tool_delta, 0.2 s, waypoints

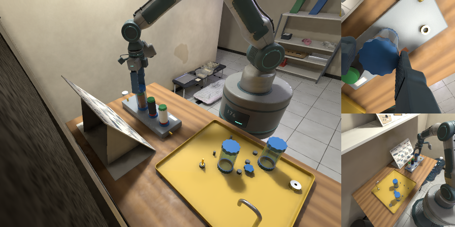R -162 408 726, 0 100 0, 21 0 98, 63. Base. Camera 569, -3 64 77, 100 4 0

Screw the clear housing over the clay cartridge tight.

R499500500500500502483
